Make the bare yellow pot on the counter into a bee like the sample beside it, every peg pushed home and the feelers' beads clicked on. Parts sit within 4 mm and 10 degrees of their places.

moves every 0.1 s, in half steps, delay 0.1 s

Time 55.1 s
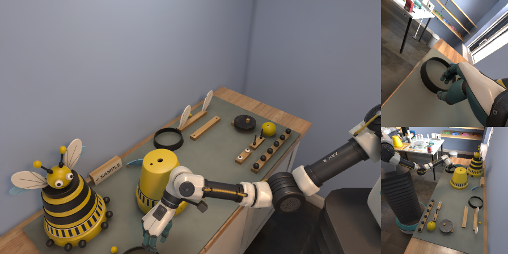C539 R473712361489599487436483425027t515526625i523568625m506568625r490540566l479540559e570673380

R496538495
R497532495
R499530494
R501524493
R502514495
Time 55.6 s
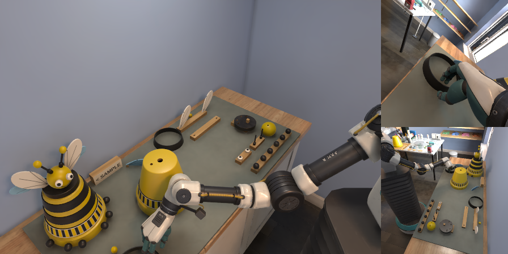C539 R471722360489599487436483425027t515526625i523568625m506568625r490540566l479540559e569672380

hold
hold
Rt500507500i500495500m500495500
R502496499
Rt500507500i500495500m500495500
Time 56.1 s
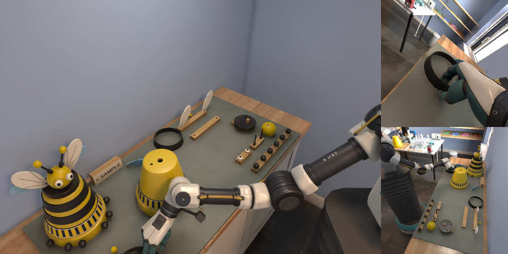C539 R471723360489599487436483425022t515529625i523566625m506565625r490540566l479540559e569672380

Rt500506500i500495500m500495500
Rt500506500i500495500m500495500
Rt500506500i500495500m500495500
Rt500506500i500495500m500494500
Rt500506500i500495500m500495500
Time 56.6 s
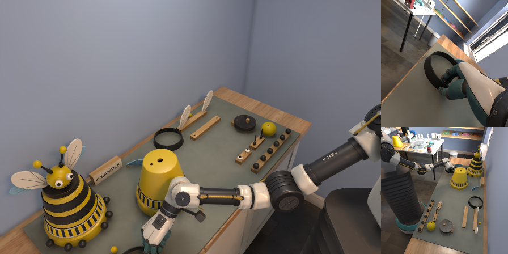C539 R471723360489599487436483425004t515539625i524558626m506557626r490540566l479540559e569672380

Rt500502500i500494500m500499500
Rt500503499i500498500m500498499
Rt500508497i499497499m500496498r500500499
Rt501514495i499495497m499493497r500500497l500500498
Rt501516494i499494497m499492496
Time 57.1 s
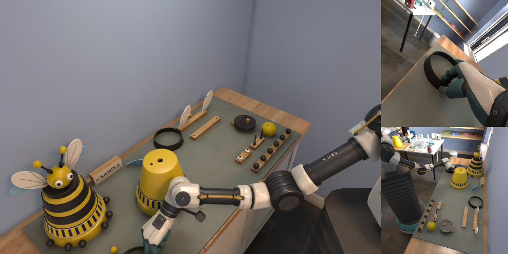C539 R471723360489599487436483425000t515540625i524556626m507556626r490540565l479540559e569672380

Rr500500497l501500497
R501484497t501514495i498493498r500500497
R501464497i498493497l501501498
R502446499498502501500r500500497l500500498
R503438501
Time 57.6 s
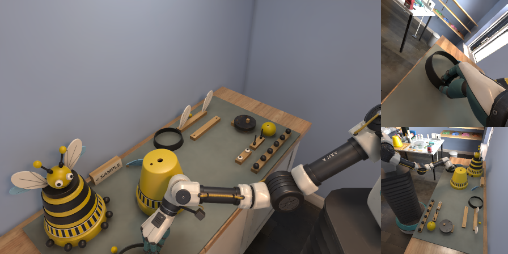C539 R471719360489599487436483426000t515541625i524556625m506555626r490540561l479540555e569672380

R505428506500506500500r500501497l500500498
R510410515503512501500
R516398528503518501500r500501498l500501498
R521394539503522501500
R525396548502524504500r499501498l500501498
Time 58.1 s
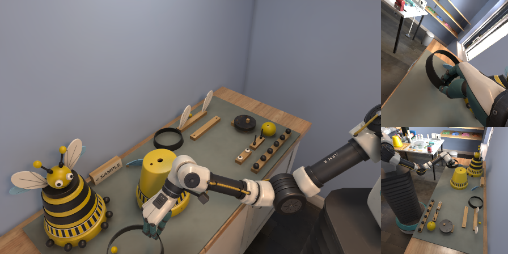C539 R473698365487598489428483432000t515541625i524556625m506555625r490541558l479541552e571674379

R529400552502524504500
R533402560502526504500
R534406566501528502500
R537414573499528503500
R540422579499530503500
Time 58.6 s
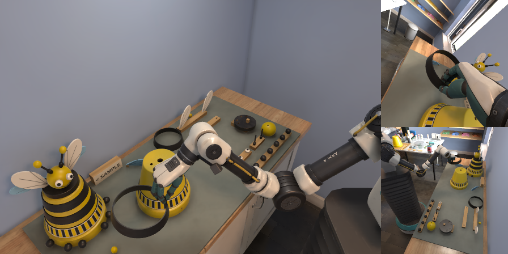C539 R481672382481598494414481453000t515541625i524556625m506555625r490542556l478541551e572676385

R541434587500532500500
R540446594499534498500
R539466601498536496500
R536490604497536495500
R530516596497534495500
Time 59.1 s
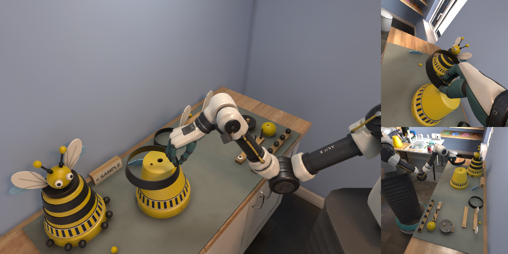C539 R491662407482598498404482481000t515541625i524556625m506555625r490542556l478541551e575677404

R521538581498530496500
R513548556499522498500
R507544530500514500500
R502530510500508500500
hold
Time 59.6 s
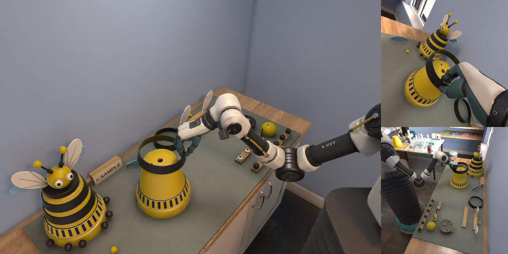C539 R494672421483599500401483498000t515541625i524556625m506555625r490542556l478541551e585681414

R501500497
hold
hold
hold
hold
R503496496
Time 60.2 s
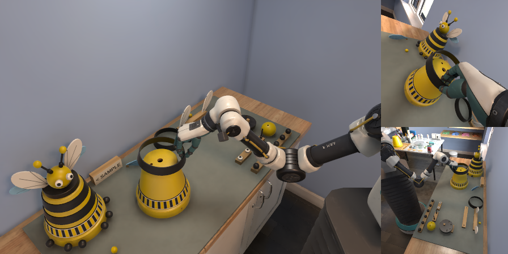C539 R494673421483599500401483499000t515541625i524556625m506555625r490542556l478541551e585681414

hold
hold
R496496495502500495500
R489498492506500488500
R489504490505500487500
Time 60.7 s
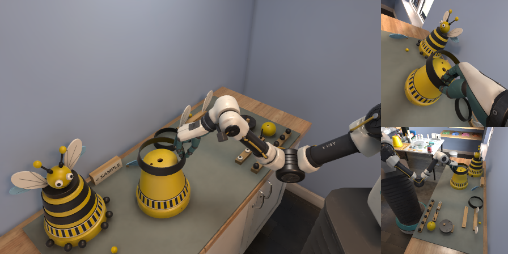C539 R493673421486599500401486498000t515541625i524556625m506555625r490542556l478541551e584681414

R493514490504500489500
R504524494
R512532497
R517532499
R515528499
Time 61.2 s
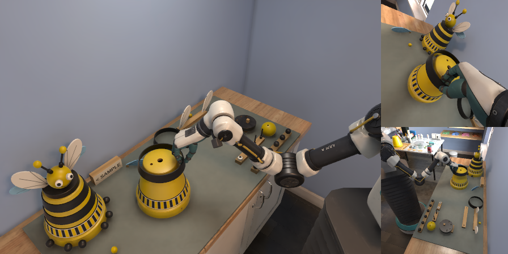C539 R493679420492600503400492498000t515541625i524556625m506555625r490542556l478541551e582681409

R510516498
hold
hold
hold
hold
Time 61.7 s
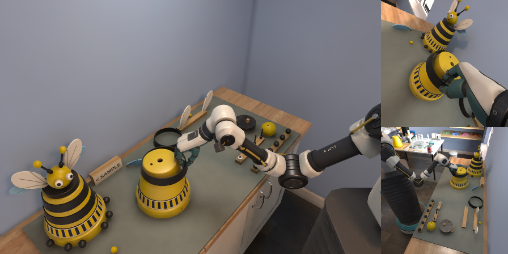C539 R495682420492600503400492498000t515541625i524556625m506555625r490542556l478541551e586683409

R499496498501500497500t501507498i499496499m500497499r500501500
Rt500499500i500499500m500499500r500500499
Rt500498500i500502500m500502500r500499500
R501494497t500496500i500504500m500505500r500499500
R498480496t500492500i500508500m500508500r500499502l500499501
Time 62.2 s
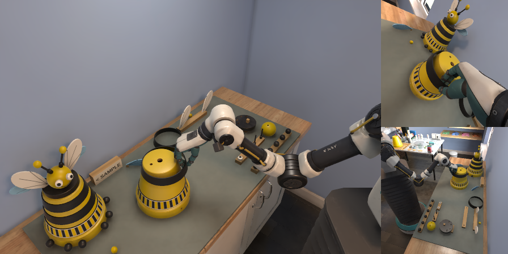C539 R495682420493600503400493498003t515538625i524558625m506555625r490541556l478541551e585682409

R495466498t500492499m500509500r500501504l500499503
R493460499t500496499i500501500m500509500r500499505l501497504
R495458498m500504500l501499506
R499460498i500498500m500499500r500499506l500500504
R501462497m500497500l500500502
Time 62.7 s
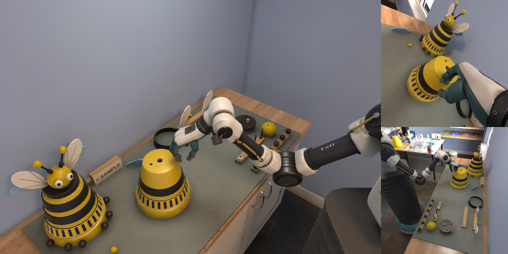C539 R493674420493600503400493498016t515532624i524561625m506565625r490540561l479539556e580679409

R503474496m500497500l500500502
R503488496r500500502
Rl501500502
hold
hold
R504492522496506502500t500494500i500507500m500506500
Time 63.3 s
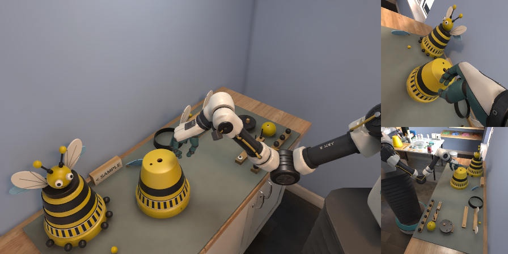C539 R493671420493600503400493498015t515532624i524561625m506562625r490540566l479539559e578677409

R506488550492512502500
R509478580486520502500
R511476597482526504500
R504492602480532505500
R498516598480534505500
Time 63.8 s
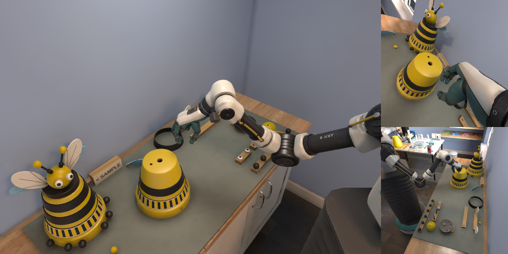C539 R494668439490599492402492518027t515526624i524568625m506567625r490540566l479539559e585672431

R492542590482536504500
R488558586485536505500
R487570584486536504500
R486574582489536505500
R486578582491536504500
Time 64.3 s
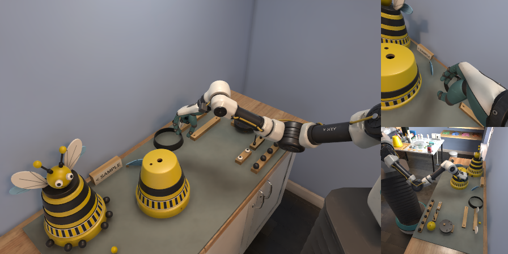C539 R491683462483597482413493548027t515526624i524568625m506568625r490540566l479539559e593670439

R487578579493536503500
R487578579495538504500
R489578579496538506500
R490572571496536506500
R490564558498534505500
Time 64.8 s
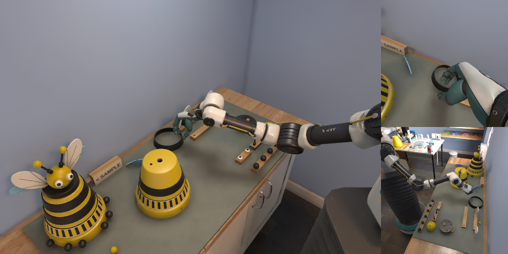C539 R487703483473595483433494574027t515526624i524568625m506568625r490540566l479539559e589670437

R490554536500526504500
R491540513500518504500
R494520501
R498504496
hold
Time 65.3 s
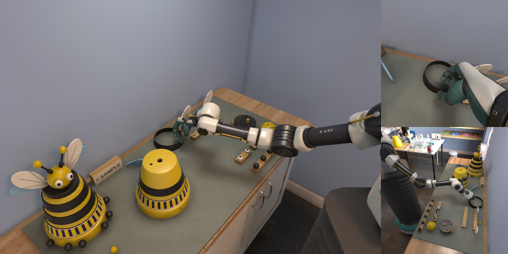C539 R485713488468594486444493583027t515526624i524568625m506568625r490540566l479539559e584669433

hold
hold
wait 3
R497512495
R492528493
R489534492
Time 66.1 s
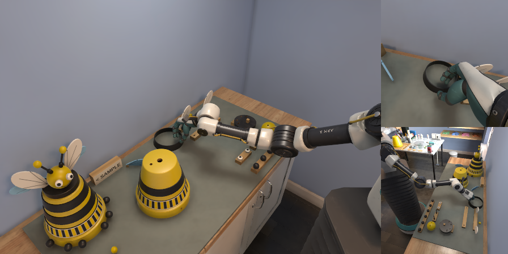C539 R485714488468594486444493582027t515526624i524568625m506568625r490540566l479539559e583669432

R489528492
R492526493
R495522494
R497510495
R500502496
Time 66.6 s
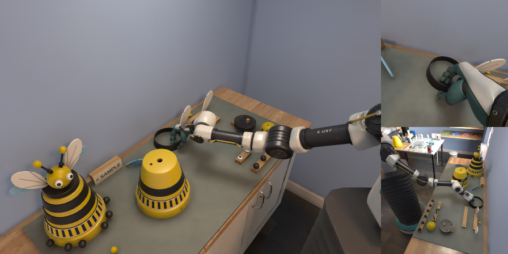C539 R481723487468594486444493582027t515526624i524568625m506568625r490540566l479539559e577666428

hold
Rt500504500i500495500m500496500
hold
Rt500504500i500495500m500496500
Rt500504500i500494500m500495500
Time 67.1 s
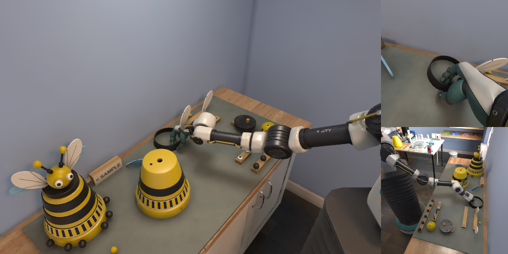C539 R481723487468594486444493582021t515529624i524565626m506565625r490540566l479539559e576666428

Ri500495500
Rt500503500i500494500m500495500
Rt500503500i500494500m500495500
Rt500503500i500494500m500495500
Rt500503500i500494499m500495500
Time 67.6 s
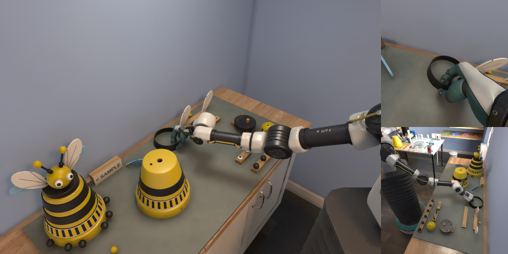C539 R481723487468594486444493582008t515534624i524556626m506557625r490540566l479539559e576666428

Rt500504500m500495500
Ri500497500m500495500
Rt500503499i499498499m500499499
Rt500508497i498495498m500498498r500500498l500500498
Rt501514494i498492496m500496496r500500497
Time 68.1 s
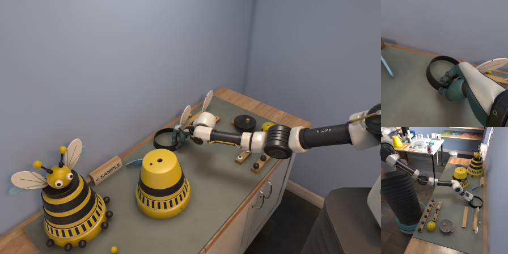C539 R481723487468594486444493582001t515536625i524552626m506552626r490540566l479539559e576666428

Rm499495497l501500497
Rt502513495i498492497m499493497r500500497l501501497
Rt502513496r500500497
Rr500500497l500500498
Rm500494497r500500497l500500498
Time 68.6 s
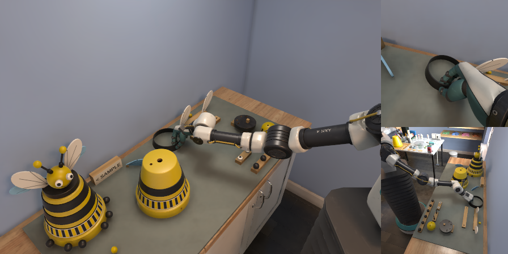C539 R481723487468594486444493582000t515537623i523551625m506552625r490540562l479540555e576666428

hold
Rr500501497l500501498
hold
R505494496
Rr500501498l500501498
Rt501509497i499495498m499497498
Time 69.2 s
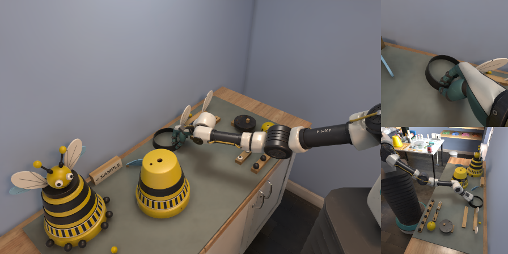C539 R481723486468594486444493582000t515538624i523551625m506552625r490541558l479541552e577666428

hold
Rr499502499
Rm500496498
R504482498
R504464498
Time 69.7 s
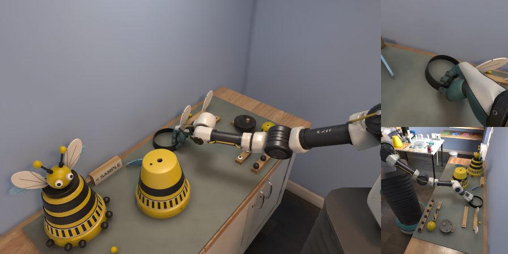C539 R481723486469594486444493582000t515538624i524551625m506553625r490543556l478541551e577666428

R503446496
R504440494
R504428489499496503500
R504414480495490504500
R504402467494484505500
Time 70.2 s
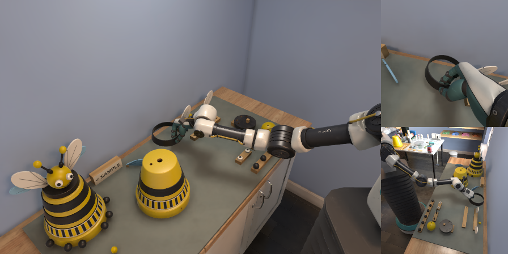C539 R481711486468594486443493582000t515538624i524551625m506553625r490543556l478541551e581668431

R505398451491478504500t502509497i498494498
R507400439491476504500t502511496i498493497m500495497
R508402432492474506500t502513496i498492497m500494497
R509406427492472506500
R511410421492470506500t502513495
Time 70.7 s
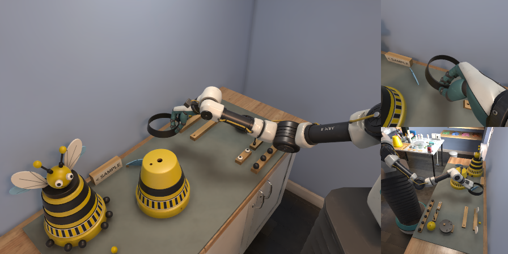C539 R482687474467591474430495571000t515538624i523551625m507552624r490543556l478541551e587668437

R513416416494468505500m499494497
R514426409498466505500
R515436402502464504500
R514446394503462501500
R512460390504462500500
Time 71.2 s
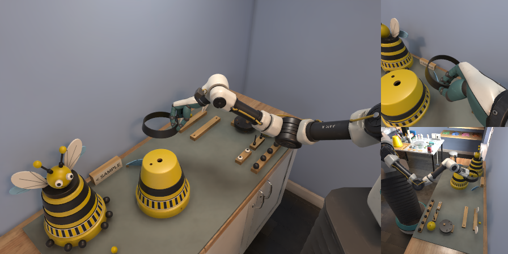C539 R486667449474589463412493547000t515538623i524551625m507552624r490543556l478541551e588667439

R511476384510462498500
R511494388512464497500
R509512398513468494500
R506526424511474495500
R503532454508482498500
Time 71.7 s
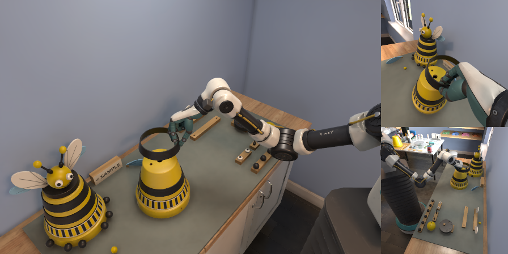C539 R488666423488593465402493517000t515538623i524551625m507552624r490543556l478541551e581672425

R502528481504490500500t502511497i498493497m499495498
R504514494500496500500
Rt502508498i499494498m499496499
Rt502509497m500497498
hold
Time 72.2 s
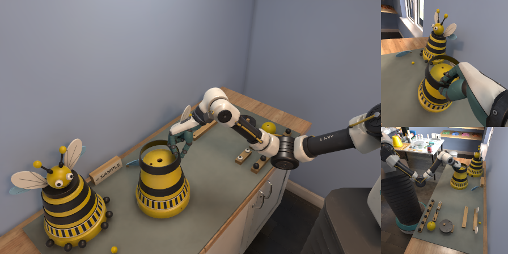C539 R489671419490594467401494511000t516537624i524551625m506552625r490543556l478541551e582674423

hold
hold
hold
R500498500
hold
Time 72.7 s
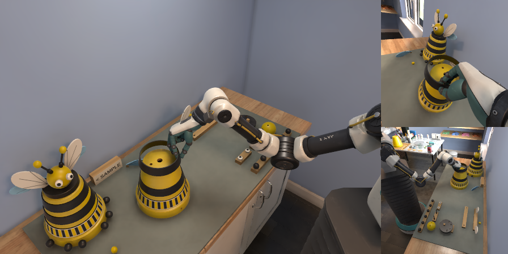C539 R488671419490594467401494511000t516537624i524551626m507553625r490543556l478541551e582674423

R501496497
hold
hold
hold
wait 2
R502506508499500498500
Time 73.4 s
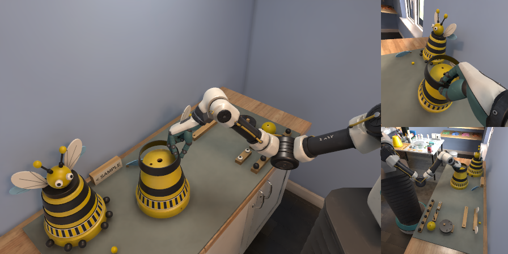C539 R488671419490594466401494511000t516537624i524551626m507553625r490543556l478541551e581674423

R501516517496500497500
R501516515496500497500
R502510504
hold
hold
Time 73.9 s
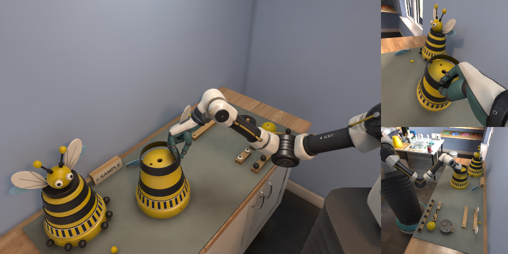C539 R488674422492593465401496511000t516537624i524551626m507553625r490543556l478541551e583674425

hold
R502496499
R502496499
hold
Rt502507498i498496498m499497499
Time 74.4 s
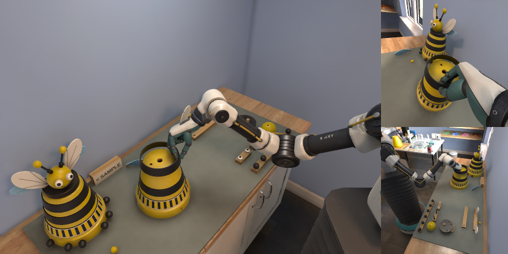C539 R488674422492593465401496511000t516537624i524551626m507553625r490543556l478541551e583674425

Rt501502499i499499499m500499499
Rt500499500i500501500m500501500
R501496497t500497500i501503500m500503500
Rt500495500i500504500m500505500
R501494497t500487500i500516499m500514500r500498504l500500503
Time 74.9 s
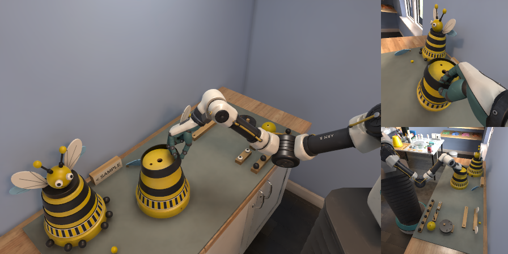C539 R488674422492593465401495511004t516535624i525554626m506555625r490543556l478541551e583674425

Rt500490500m500512500r500499504l500499503
Rt499495500i499510500r500498507l501498506
R501492497l500499503
R499480498r500500504
R496466497r500500502l500500502
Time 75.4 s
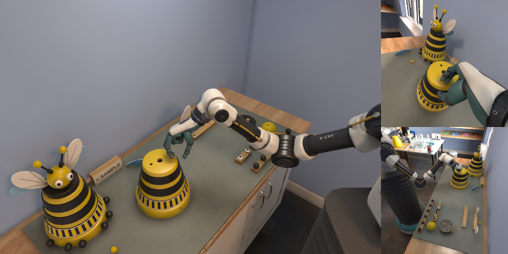C539 R488673422492593465401495511027t515526624i523568625m506568625r490541563l478540556e582673425

R494458496r500500502
R496458495499500498500
R498460496r500500502l501500502
R501464497
R502476499
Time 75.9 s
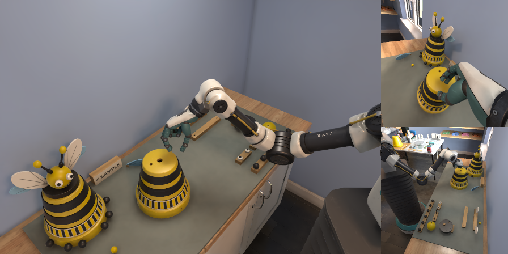C539 R486664421493593464401496511027t515526624i523568625m506568625r490541566l479540559e577669424

hold
hold
Rl500499500
R503496496
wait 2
R488502497502506499500t500487500i500513500m500513500
R471508499507514497500t500481500i500519500m500519500
R453514498514520493500i500516500
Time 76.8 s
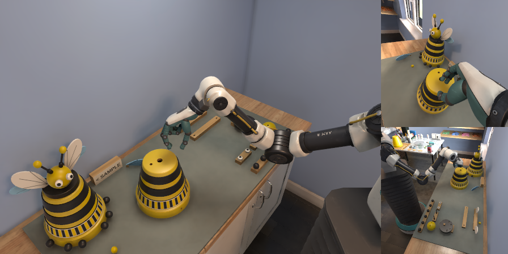C539 R485663422492593465401497513039t515520624i523574626m506574625r490541566l478539559e573668421

R442516499520522491500m500508500
R433516499526524490500
R430514502531522490500
R436512501531516490500
R449512500527512492500
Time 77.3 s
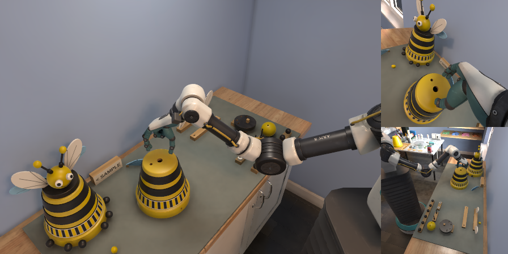C539 R468668423496599485405501531064t515507624i523586626m506586625r490541566l478539559e559658403

R466516498524508495500
R483518497519504498500
R496512497
hold
hold
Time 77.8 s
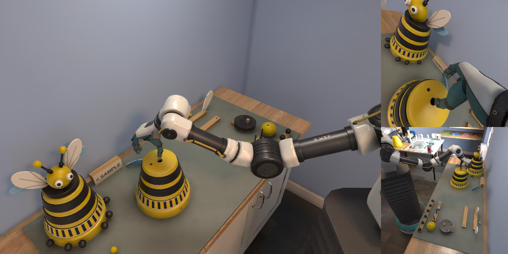C539 R462673424500600500407500536064t515507624i523586626m506586625r490541566l478539559e557655397

R501496497
R501496497
hold
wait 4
R504498498
R504504498
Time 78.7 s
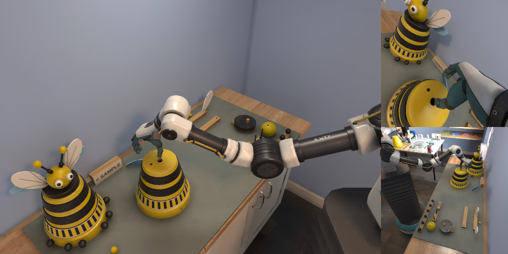C539 R462673424500600500407500536064t515507624i523586626m506586625r490541566l478539559e557655397

R504508498
R504508498501500497500
R504508498
R503508496
R503508496
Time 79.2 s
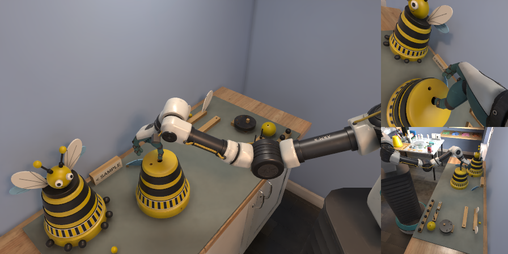C539 R462676424501600500407501536064t515507624i523586626m506586625r490541566l478539559e557655397

R503508496
R504508498
R504508498
R504508498
R503508496
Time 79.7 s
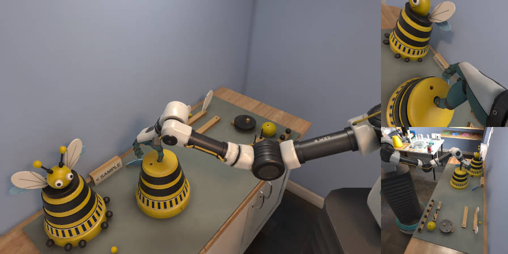C539 R462678424501600500407501536063t515508624i523586626m506586625r490541566l478539559e558656397

R503504496t500499501
hold
R504498498
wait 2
Rt500498500
Rt499499499i500498500m500498500
Rt500509499i500489500m500488500
